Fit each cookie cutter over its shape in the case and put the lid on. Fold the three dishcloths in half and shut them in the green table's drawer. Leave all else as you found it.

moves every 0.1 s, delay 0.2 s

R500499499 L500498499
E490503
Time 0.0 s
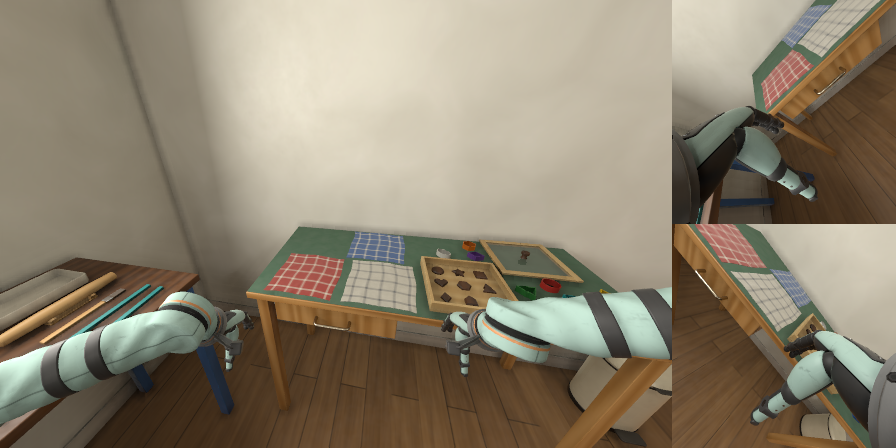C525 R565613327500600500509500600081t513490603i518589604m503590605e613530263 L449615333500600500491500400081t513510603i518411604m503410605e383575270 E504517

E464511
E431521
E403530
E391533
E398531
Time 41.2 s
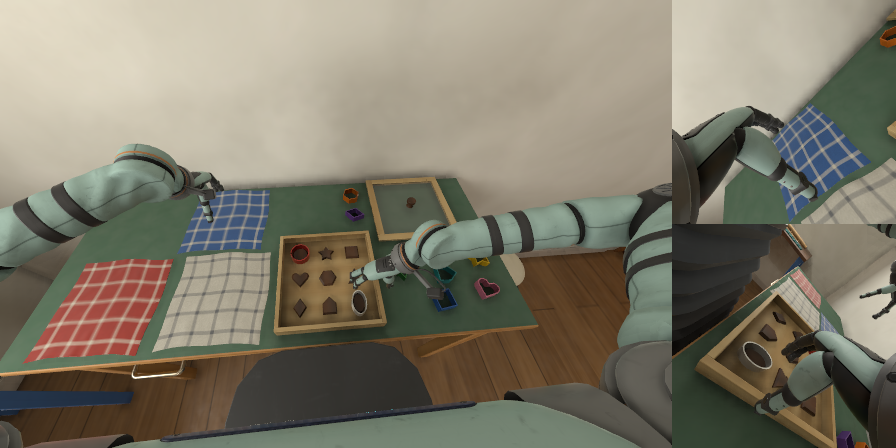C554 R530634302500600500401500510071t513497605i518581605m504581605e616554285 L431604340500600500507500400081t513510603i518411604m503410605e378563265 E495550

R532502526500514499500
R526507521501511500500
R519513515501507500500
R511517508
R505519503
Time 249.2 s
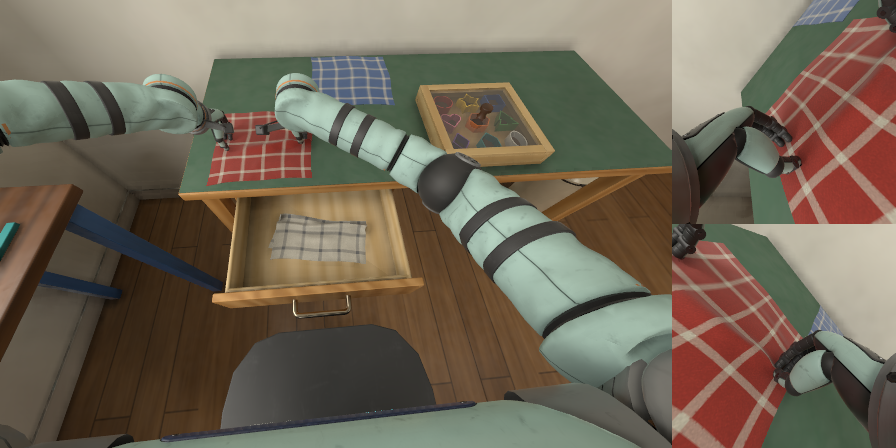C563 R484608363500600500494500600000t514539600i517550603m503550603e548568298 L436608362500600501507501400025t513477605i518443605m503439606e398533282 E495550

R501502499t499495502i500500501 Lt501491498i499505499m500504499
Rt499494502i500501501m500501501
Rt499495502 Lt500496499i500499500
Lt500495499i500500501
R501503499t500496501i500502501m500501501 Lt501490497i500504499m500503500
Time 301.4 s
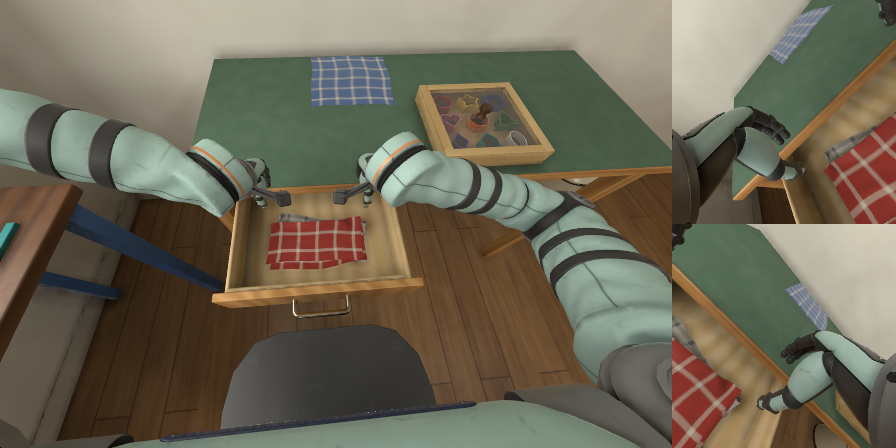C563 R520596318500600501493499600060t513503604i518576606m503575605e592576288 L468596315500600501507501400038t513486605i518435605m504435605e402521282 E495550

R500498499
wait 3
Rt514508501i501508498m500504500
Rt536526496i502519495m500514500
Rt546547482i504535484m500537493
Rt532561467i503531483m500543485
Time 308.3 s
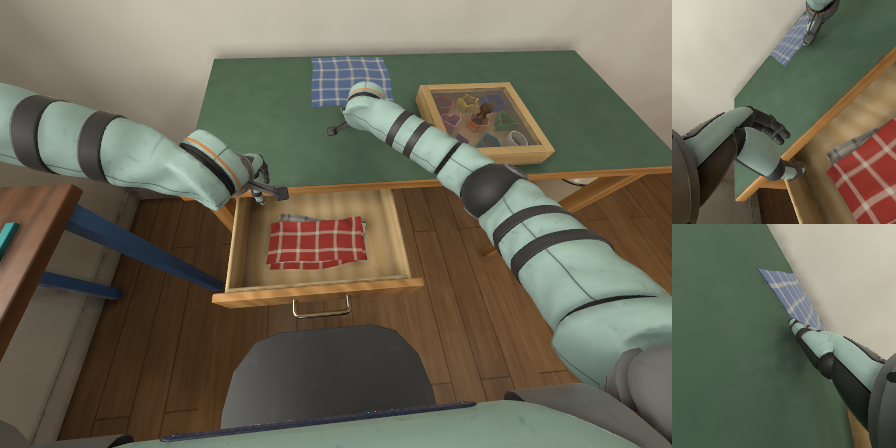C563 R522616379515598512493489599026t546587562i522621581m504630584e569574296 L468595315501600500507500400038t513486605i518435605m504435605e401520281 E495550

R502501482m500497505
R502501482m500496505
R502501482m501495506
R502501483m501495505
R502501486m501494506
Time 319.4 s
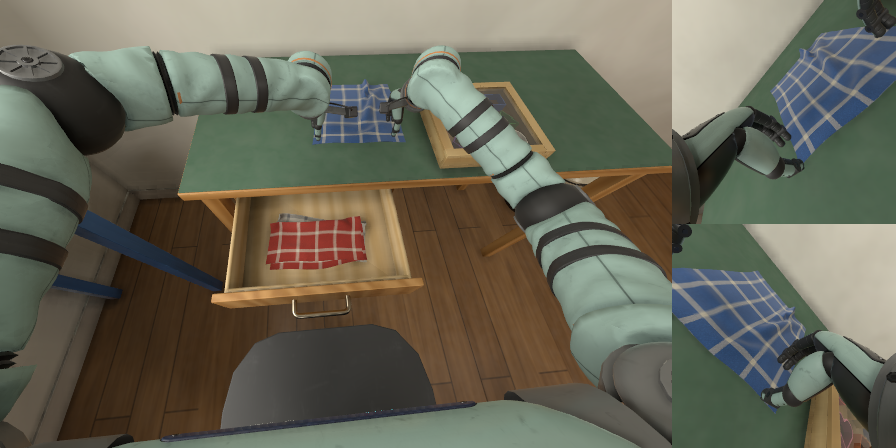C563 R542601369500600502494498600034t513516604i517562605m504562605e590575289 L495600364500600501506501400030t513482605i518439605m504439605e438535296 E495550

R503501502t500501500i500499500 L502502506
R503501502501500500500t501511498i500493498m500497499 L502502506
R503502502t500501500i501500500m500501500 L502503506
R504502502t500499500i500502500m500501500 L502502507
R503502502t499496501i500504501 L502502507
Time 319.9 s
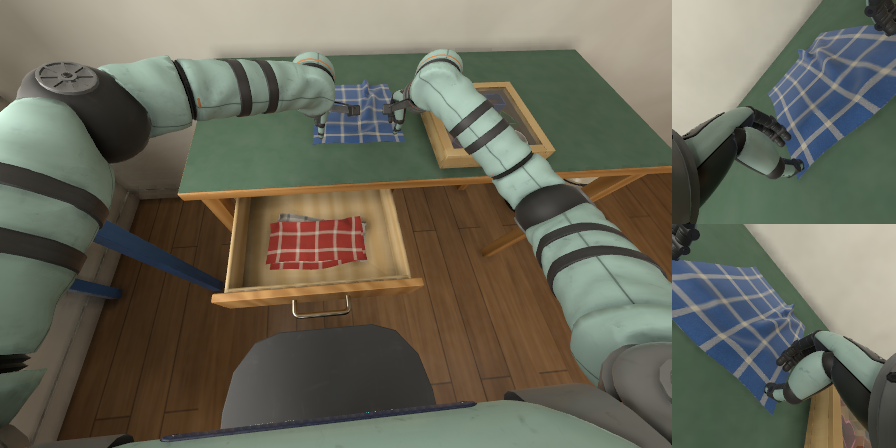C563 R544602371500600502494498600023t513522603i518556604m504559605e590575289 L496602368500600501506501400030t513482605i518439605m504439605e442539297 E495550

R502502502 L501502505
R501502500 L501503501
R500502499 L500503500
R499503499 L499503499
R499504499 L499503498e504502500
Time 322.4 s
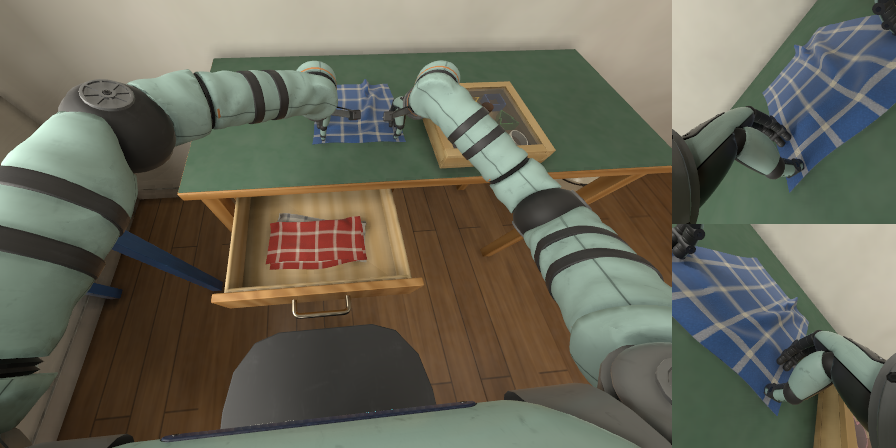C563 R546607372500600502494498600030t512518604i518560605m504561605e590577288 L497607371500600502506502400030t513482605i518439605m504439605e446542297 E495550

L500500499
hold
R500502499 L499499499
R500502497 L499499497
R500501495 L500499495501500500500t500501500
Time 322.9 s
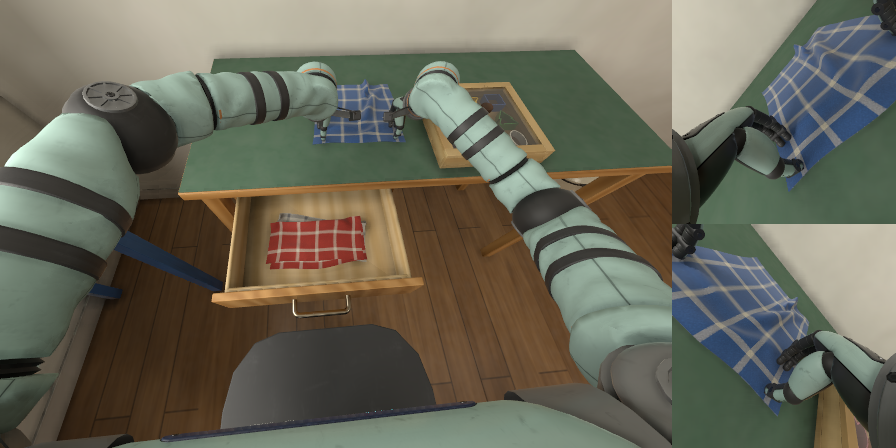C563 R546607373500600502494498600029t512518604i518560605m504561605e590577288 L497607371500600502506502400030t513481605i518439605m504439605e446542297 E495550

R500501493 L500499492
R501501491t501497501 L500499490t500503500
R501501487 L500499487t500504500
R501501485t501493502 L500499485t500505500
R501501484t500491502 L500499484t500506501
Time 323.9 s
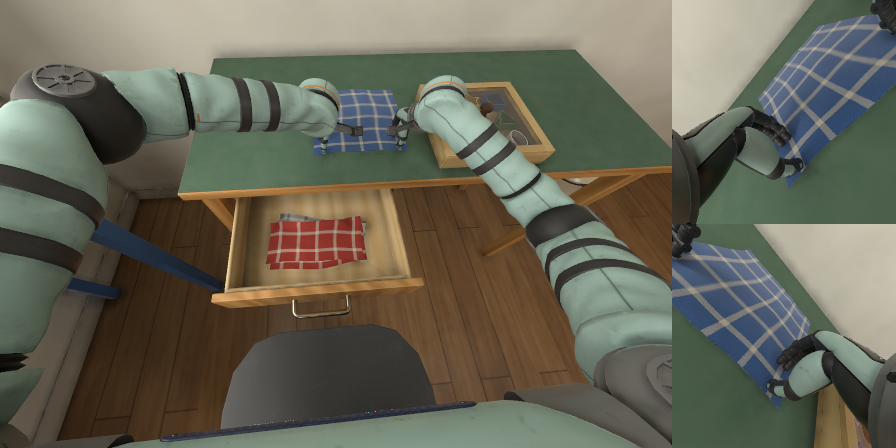C563 R547607361500600503494497600025t513523604i518561605m504561605e597580282 L498607359500600503506503400029t513481604i518439605m504439605e439538297 E495550

R502501484t499486501 L501499483
R502501483 L500500483
R501501483 L500500484
R501501484t499489501 L500500484t500506500
R501501484 L500500484
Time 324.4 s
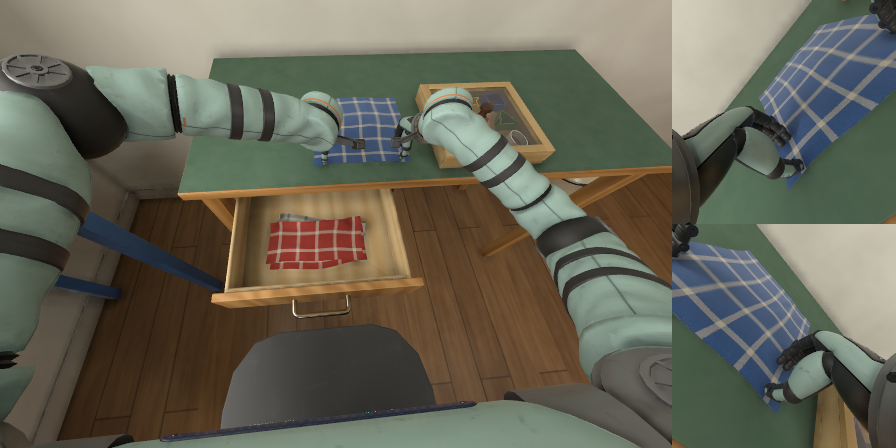C563 R547607352500600503494497600031t513517605i518561605m504561605e601582278 L498607349500600503506503400030t513481605i518439605m504439605e436536296 E495550

R501501485 L500500485
R501501487t499492500 L500500487t499506501
R501501488t499493500 L500500489
R501501491t498493500 L500500491
R501501493t498494500 L500500493
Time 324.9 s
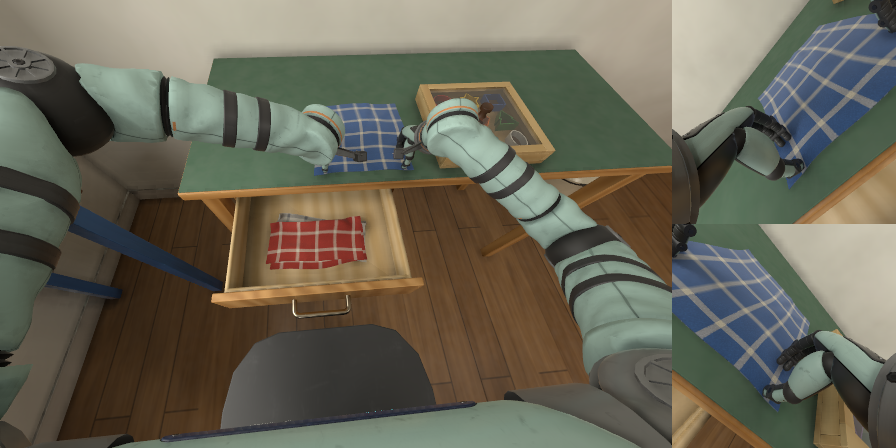C563 R548607346500600503494497600032t513516605i518561605m504561605e604583275 L499607343500600503506503400029t513481604i518439605m504439605e434535296 E495550

Lt498507501
Rt498494501
Lt498508501
Rt498494501
R500500498t498492500i500502500m500502500 Lt498510500i500498500m500498500
R500497499 L499497499t498510500
R500494500t498491500i500503500m500503500 L499493499t498512500i500498500m500498500
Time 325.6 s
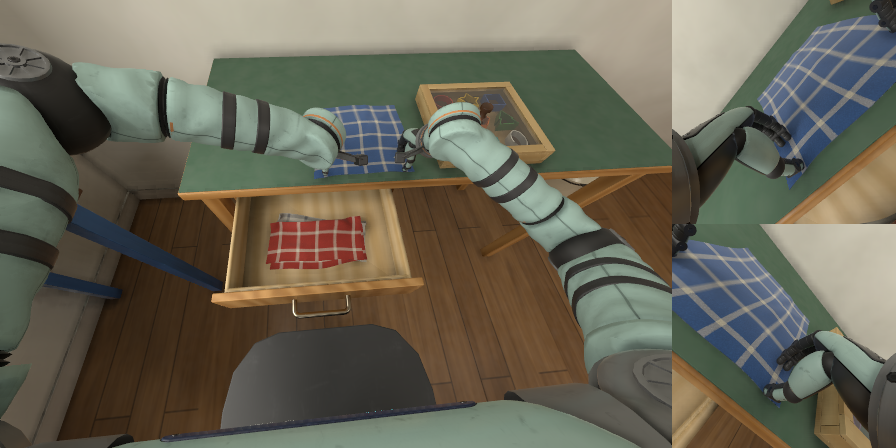C563 R548607345500600502494498600032t513517605i518561605m504561605e605583274 L499607342500600502506502400030t513482605i518439605m504439605e434534296 E495550

R500491501t499491499i500507500m500506500 L500491502t499512499i500494500m500493500
R499490504t501498499i500506500m500506500 L500491505t501502500i500494500m500494500
R499491513t501502500 L499492513t501498500
R499493521t501503500 L499494521t501496500
R498495524 L499495524
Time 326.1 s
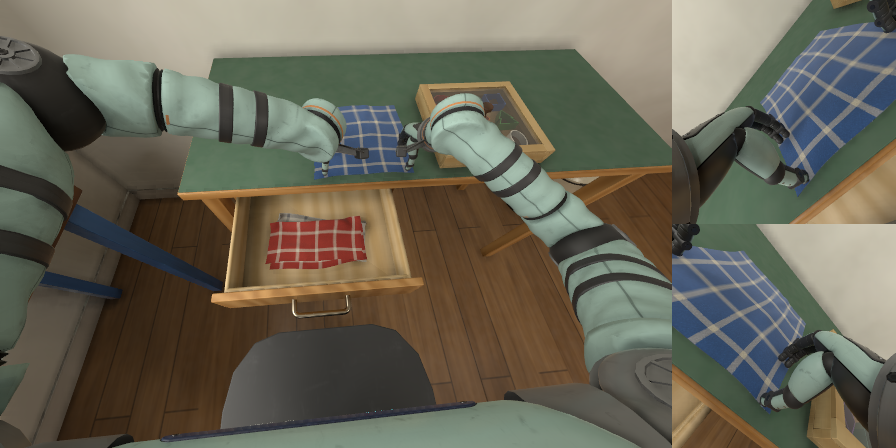C563 R548603350500600502494498600047t512508604i518568605m504569605e603581277 L499603347500600502506502400048t512492605i518432605m504432605e434533296 E495550

R498496523 L499496524
R499498521 L499499521t500499500
R499500520 L499500519
R499501520 L499501519
R498501519 L498502518
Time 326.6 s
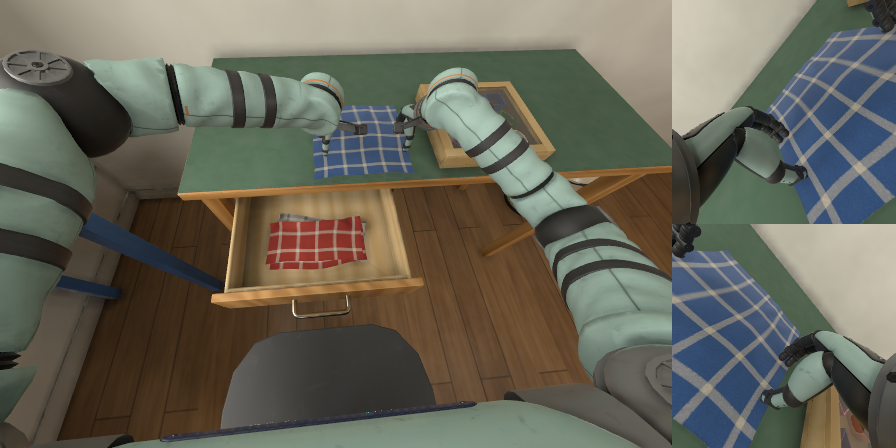C563 R548603363500600502494498600047t512509604i518569605m504569605e597578283 L499603359500600502506502400047t512490604i518431605m504432605e439537297 E495550

R498502514 L499502513
R499502508 L499502508
R499502503 L499503503
R499503500 L499504499
R499504499 L499504498
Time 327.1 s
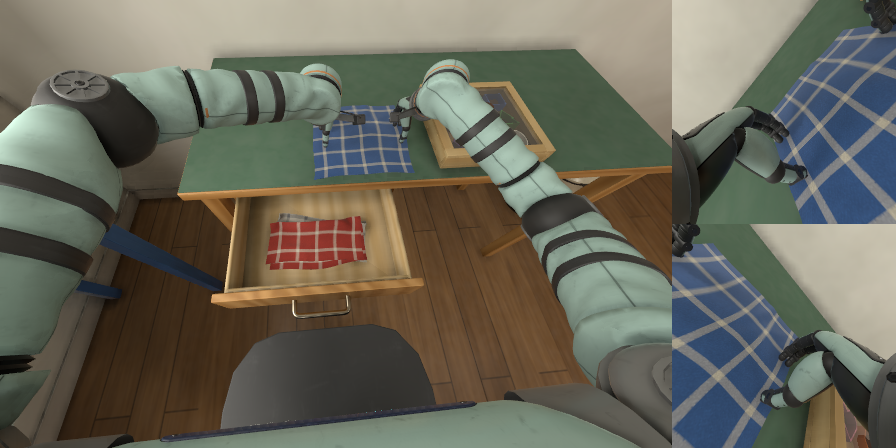C563 R548605369500600502494498600047t512509604i518569605m504569605e593577286 L499605365500600502506502400047t512490604i518431605m504432605e443540297 E495550

R500503498 L499503499
R500501498 L499501499
hold
hold
R499500499 L499500498
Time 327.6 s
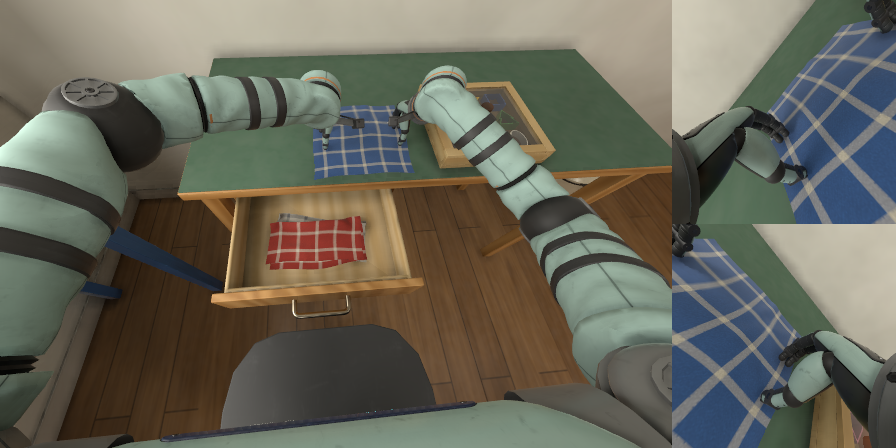C563 R548607369500600503494498600046t512510604i518569605m504569605e593578285 L499607365500600502506502400046t512490604i518431605m504432605e443542297 E495550

R499501499 L499501498
R499503499 L499503499
R499504499t501501500
R499505500
R500504500 Lt500501500
L500504500
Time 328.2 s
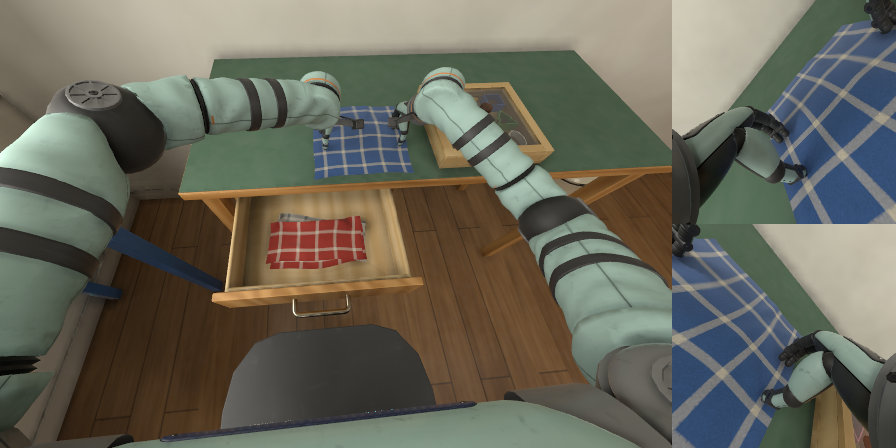C563 R548608370500600502494498600046t512510604i518569605m504569605e592579287 L499608366500600502506502400046t513489604i518431605m504432605e443543298 E495550

L500503499500500500500
Rt501504500i500498500m500499500 Lt500496500i500502500m500501500
Rt501512499i500492499m500496499 Lt501489499i500507499m500504499
Rt502521497i500487498m500493499 Lt501482498i500512499m500507499
R499503500t502523496i500488498m500493499 Lt502481497i500511499m500507499
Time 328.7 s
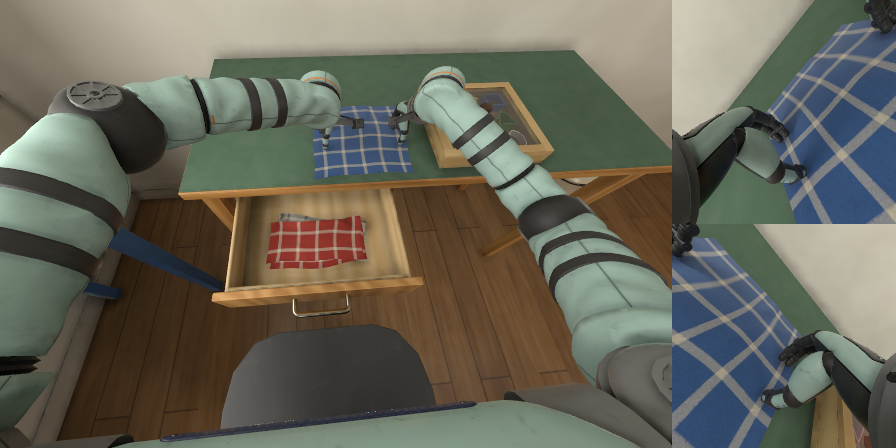C563 R548608369500600502494498600044t512510604i518566605m504568605e593578287 L499608366500600502506502400043t512488604i518434605m504432605e443543298 E495550

Rt503526495i499489498m500493499 Lt502478495i500511498m500507499
Rt501494501i500508502m500502501 Lt500505501i500493501m500498501
R500502500t500487503i500509502m500502502 L499502501t500510502i500492501m500498501
R500503498t499481504i501511503 Lt499514503i500489502m500496502
Rt499483503i501509502m500503502 Lt499513503i500492502
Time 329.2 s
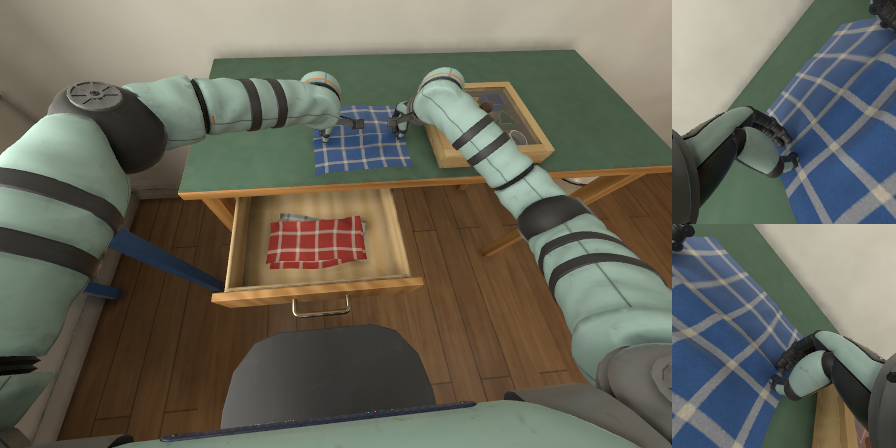C563 R548608369500600503494497600022t514525603i517558604m504561605e593579286 L499608366500600502506502400024t514476603i518440604m504438604e443542297 E495550

R500504499t499482502 L500503498t499514502i500494501
R500504499t499481501i500506500 Lt499515502
Rt499481501i500505500 L500504498t499516501m500498501
Rt499481501 Lt498517501
Rt499481501i500499500m499503501 Lt498518501
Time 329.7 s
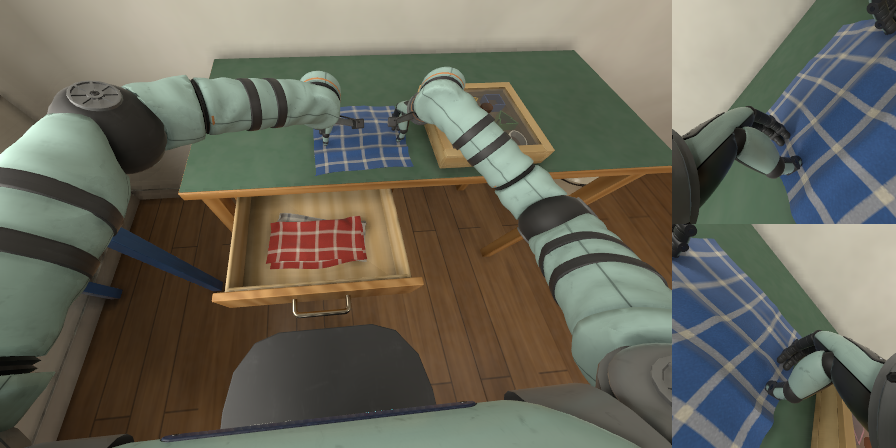C563 R548608370500600503494497600031t513520604i518566606m504562605e593578286 L499608366500600502506502400030t514478604i518434606m504438605e443542297 E495550

R500504497t499494501m499500500 L500503497t499506501i500502500m500499500
Rt500505499i500494499m500497499 Lt500496499i500505499m500502499
R500504497t501514497i499490498m500494498 Lt500488497i500511498m500505498
R500503498t501518495i499488497m501492498 Lt501481495i500514497m500508498
Rt502524492i499486496m500491497 Lt502477492i500516496m500509498
Rt502518494m500493499 Lt502483493i500514496m500508498
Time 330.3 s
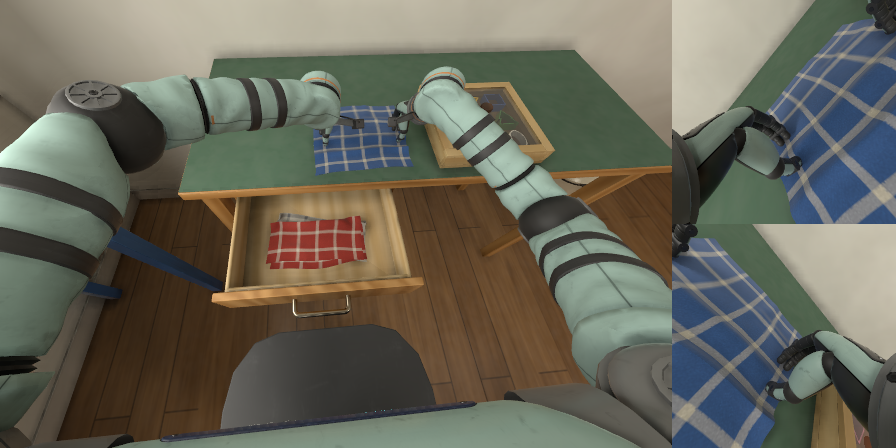C563 R548608369500600502494498600017t513527602i517556604m503557604e593579286 L499608366500600502506502400016t513470602i518442604m504442604e443543298 E495550

R499502499t500504499i500497500m500495500 L500502498t500495499i500509498m500504500
R500502497t500498502i501501501m500498501 L500502497t499504503i500503500m500501501
R500503497t499495502i501502501m500498501 Lt499507504i499501501
Rt499494503i500503501 L500503497t499508504m500501501
Rt499494503 L500504497t499506503i500500501
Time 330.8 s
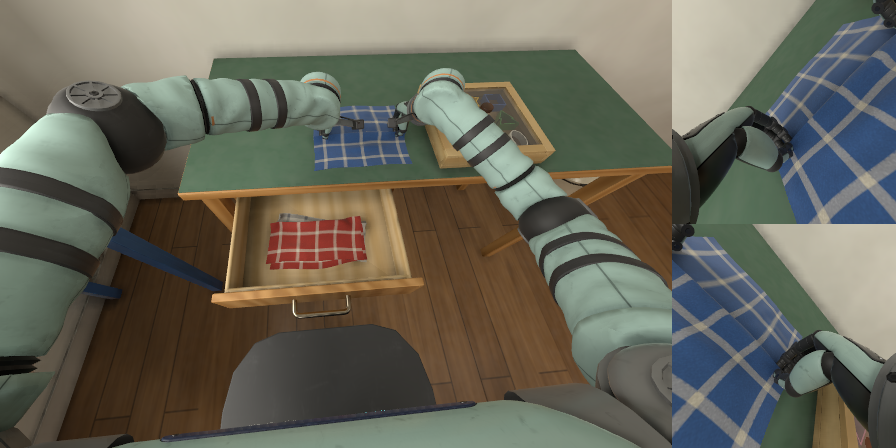C563 R548608369500600503494497600003t514537600i517551603m503554604e593579286 L499608366500600503506503400001t514460599i518447604m504447603e443543297 E495550

Rt500495502i500503501m500498501 Lt499516503i500494501m500493501
R500499500500500500500t500494502i500503501 L499499500500500500500i501493501m500492501
Rt500495502 Lt500515502m500492502
L500500499t500513501
Lt500512501i500500501m500499500
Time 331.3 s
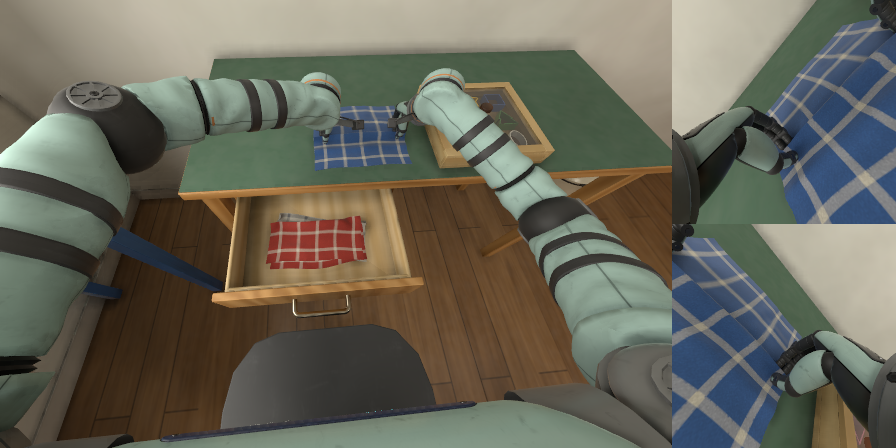C563 R548608369500600504493496600010t513531603i517555604m503552605e593579286 L499607366500600503506503400021t513474603i518441605m504441605e443542297 E495550

Ri500499500m500499500 Lt500511501i500501500m500499500
hold
Lm500501500
Lt500507502
R499501498498500500500t499496501 L500501498499500500500t499506502
R499502499497500500500t499495501i500500501m500501500 L500502498498500500500m500501500
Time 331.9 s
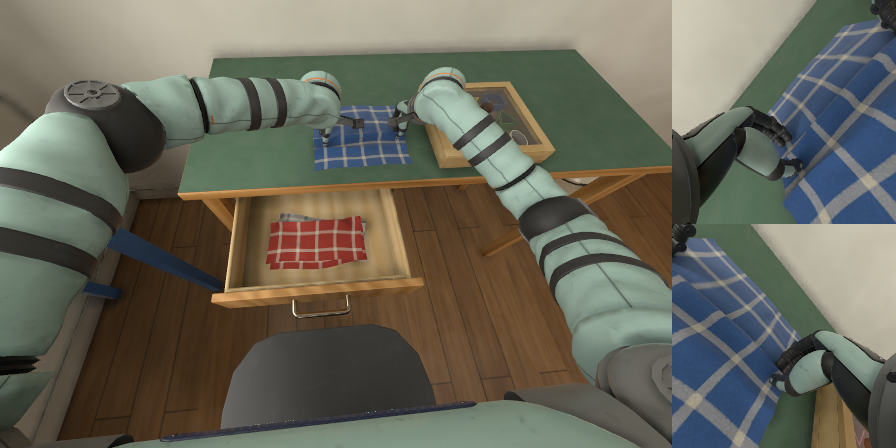C563 R548608369500600504494496600009t513532603i517555604m503552605e593579285 L499607366500600503506503400028t513481604i518441605m504440605e443542297 E495550

R500502499497500500500t499493501i500499501m500502500 L500503498497500500500
R500503499497500500500m500502501
R499503499t500494501i501499500 L499503499499500500500
Rt500500501i501497500m500498501 Lt500500501i499503500m500503500
R499503498499500499500t500504500i500495500m500496500 Lt500495500i499504500m500505500
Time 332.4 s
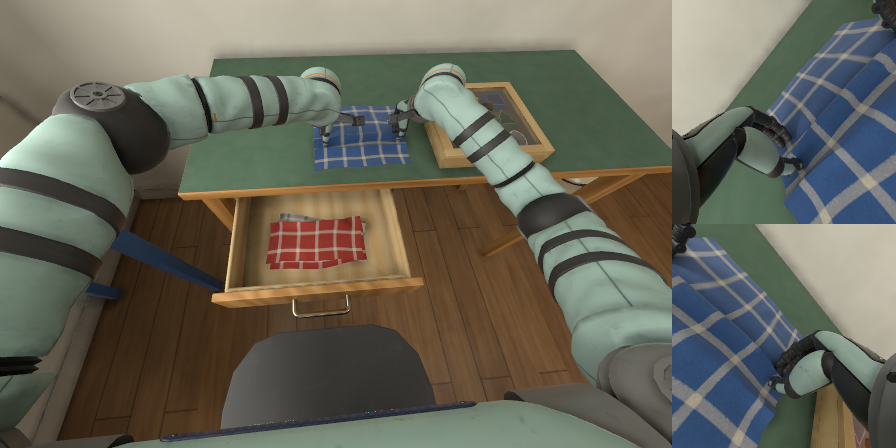C563 R548608370500600500494500600014t513526604i517554605m503553605e592578287 L499607366500600500506500400027t513480605i518441605m504441605e444543297 E495550

Rm500495500 Lt500493499i500505500
R499503498t500505500i500497500m500499500 L499503498t500492499i500506500m500505500
Rt500504500i500498499 Lt500496499i500502499m500505500
Rt500504500m500502500 Li500501499m500505500
R500502498t500504500 L499502498m500505500
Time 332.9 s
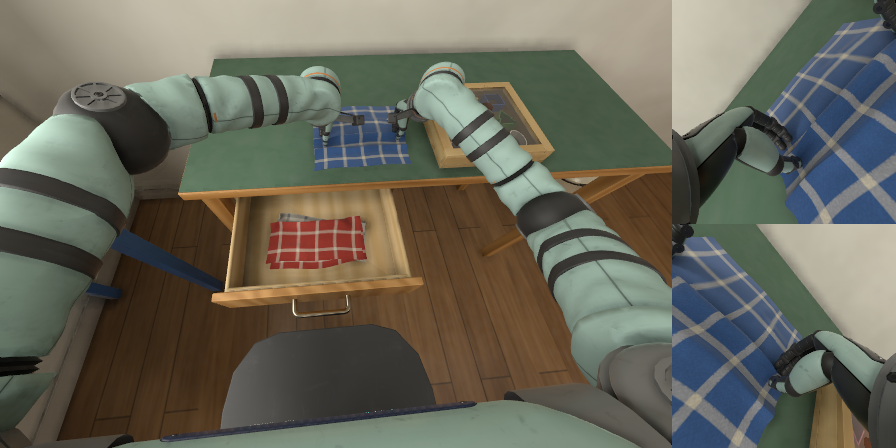C563 R548607370500600500494500600009t513530604i518553606m503550605e591578287 L499607366500600500506500400018t512475605i518442606m504447605e444543297 E495550

Rt500505500i500499500 Lm500501500
Rt500505500 Lt501493498i499505499m500502499
Rt500507499 Lt501487496i499509498m500504498
Rt500508499 L500502498t502484494i499510497m500506497
R499502499t500507498i500494499m500498500 L500502498t501488496i500507498
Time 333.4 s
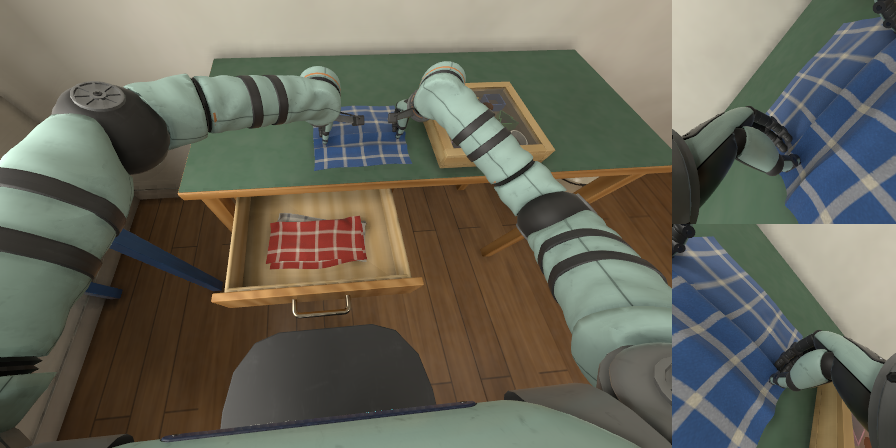C563 R548607369500600499494501600007t513533605i518555606m503551605e592577287 L499607366500600500506500400012t513471603i518445605m504449605e444543297 E495550

Rt501512495i500490497m500496498 Li500504499m500504499
Rt502519492i500485495m500492497
Rt502519492i499485495m500492497 L500502498i500505499m500505499
Lt501493497
Rm501494498 Li500506498
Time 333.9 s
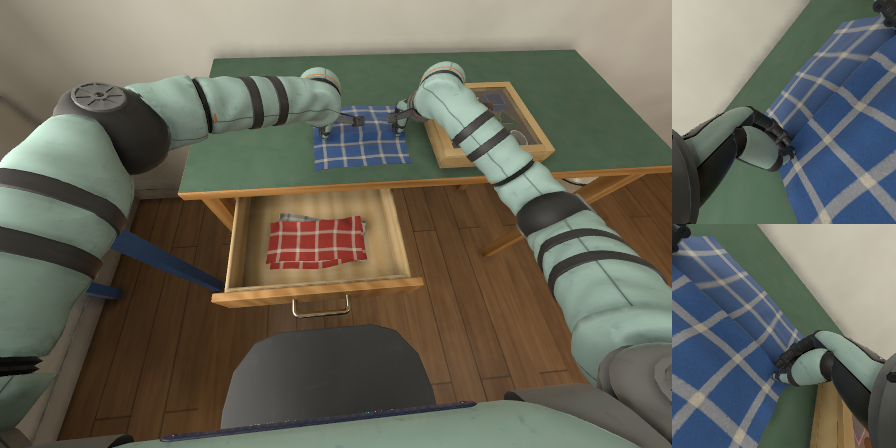C563 R547607369500600499494501600000t512539604i518551605m503548604e592578287 L499608366500600500506500400000t514463601i517450604m503451604e444543297 E495550

Lt501492497m500506498
hold
L499503498
hold
hold
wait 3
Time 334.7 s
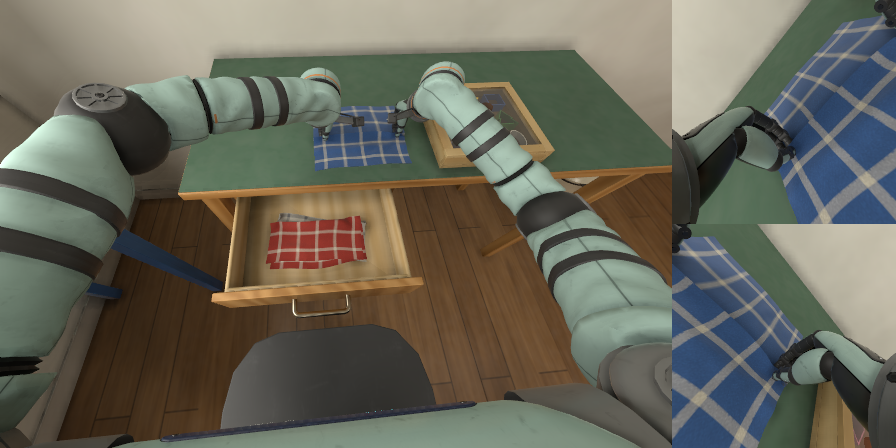C563 R547607370500600499494501600000t512539604i517551605m504548605e591578287 L499608366500600500506500400000t514463601i517451604m503452604e444543297 E495550

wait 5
R500500500 L499501499
R500498500500500500500 L499499499
R500497500 L499497498
R500496499 L500496498t501491497i500507498
R499494498501500500500 L500494498
R499493498 L499493498m501505499
R500493498 L499493498
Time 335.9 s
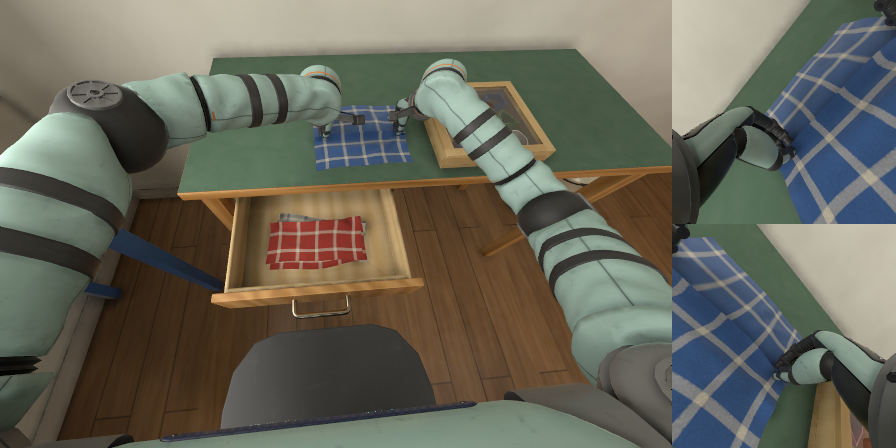C563 R547606369500600499494501600000t512539604i517550605m504548605e592577287 L499606365500600499506499400000t514463602i518450604m503453604e444542296 E495550

R499494498 L499493499t500490496i499508497
R499493499 L499493499m500506498
R499492499 L499493498m500506497
R499492499 L499492498
R500492499 L499492498i500509497
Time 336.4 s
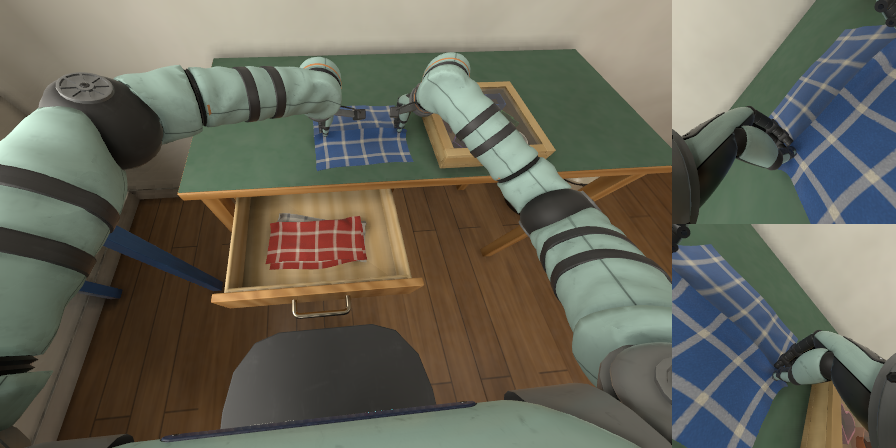C563 R547603369500600499494501600000t512539604i517550605m504548605e592576287 L499603365500600499506499400000t514463602i517450604m503455605e443540297 E495550

hold
L499497499
Lt501489495
hold
R499498498
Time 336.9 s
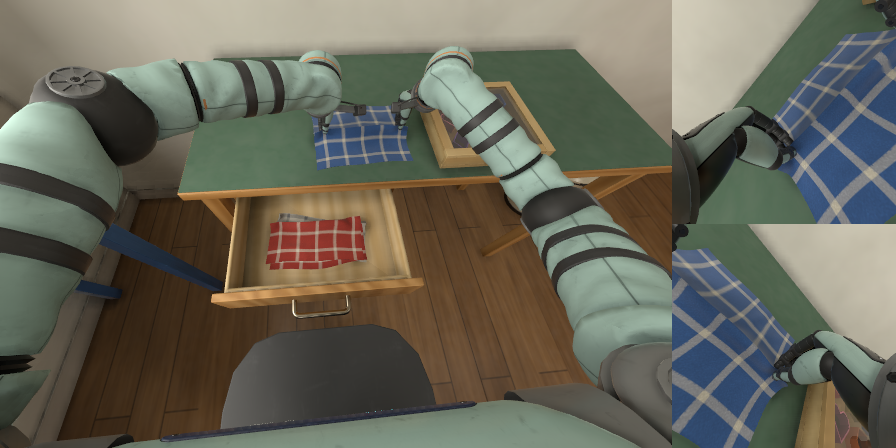C563 R548601369500600499494501600000t512539604i517550605m504548605e592575287 L499601365500600499506499400000t514463602i517451604m503455605e443539297 E495550

hold
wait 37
R499496499 L499497498
R499494499 L499494498
R499492498 L499492499
R499490498 L499490499
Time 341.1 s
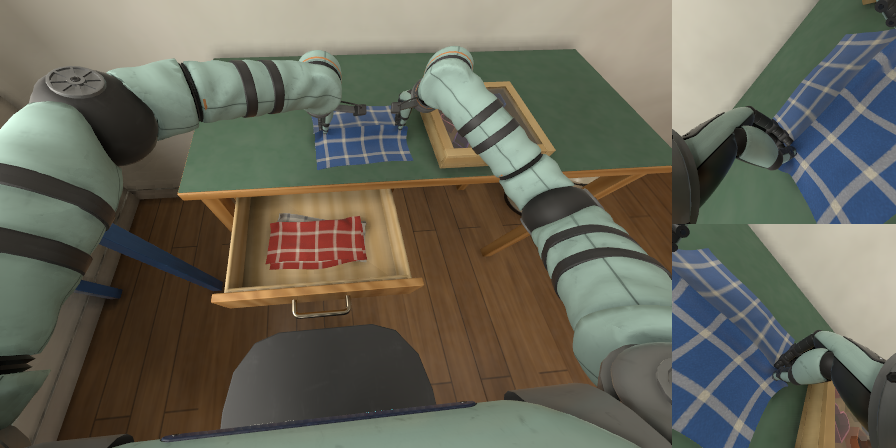C563 R548601369500600499494501600000t512539604i517550605m504548605e592575288 L499601365500600499506499400000t514463602i517451604m503455605e442539297 E495550

R500488498501500500500 L499488498
R499486498 L499487498
R499484498 L499485498501500500500
R499483498 L499483498
R499482498 L499482498
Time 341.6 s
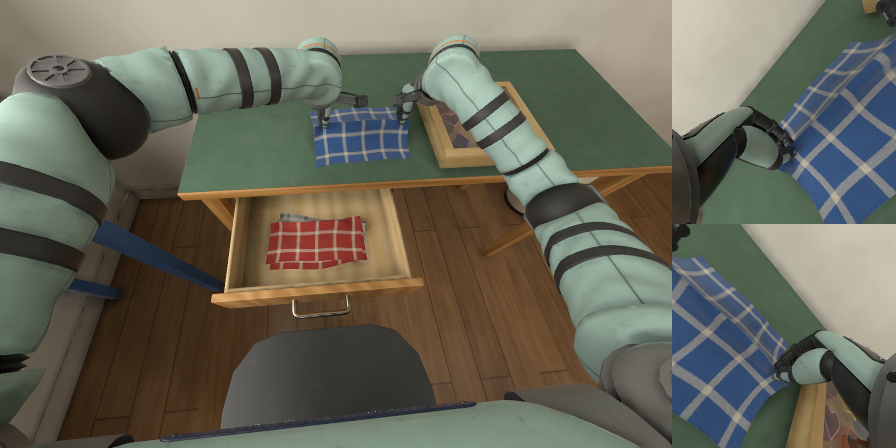C563 R547595369500600500494500600000t512539604i517550605m504548605e593572289 L499596365500600499506499400000t514463602i517451604m503455605e442535297 E495550

R499482497 L499482498
R499482498 L499482498
R499482498 L499482498
R500482498 L499482498
R499481498 L499482497
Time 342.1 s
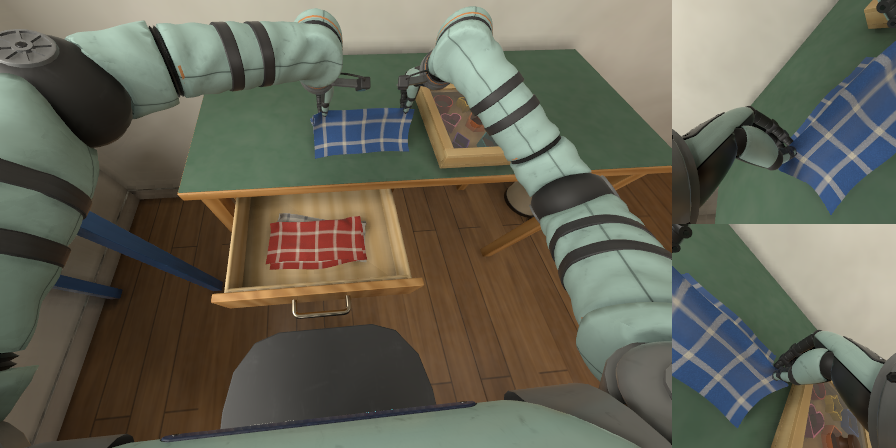C563 R547587368500600500494500600000t512539604i517550605m504548605e593568290 L499587365500600500506500400000t514463602i517451604m503455605e440531296 E495550

R499481498 L499482497e502490499
R499481497 L499482498
R499482497 L499481498
R500482498 L499482498
R500483498 L499484498
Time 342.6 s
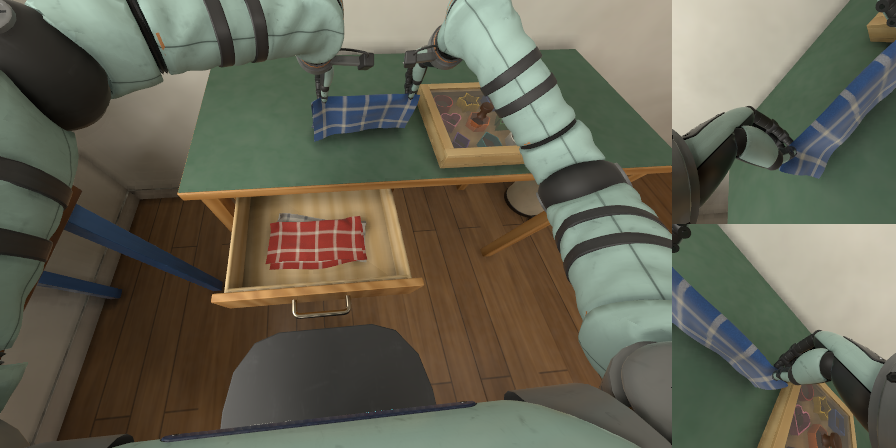C563 R547577368500600500494500600000t512539604i517550605m504548605e593563292 L499577365500600500506500400000t514463602i517451604m503455605e440525295 E495550

R499486498 L499486498
R499489498 L499490498
R499492499 L499492499
hold
R499498498
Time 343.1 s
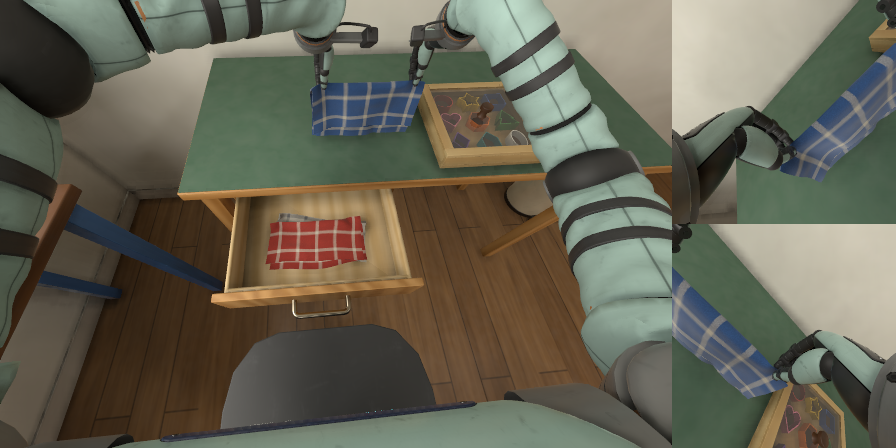C563 R548570367500600500494500600000t512539604i517550605m504548605e593560294 L499571364500600500506500400000t514463602i517451604m503455605e440522295 E495550

L499498498
hold
hold
hold
hold
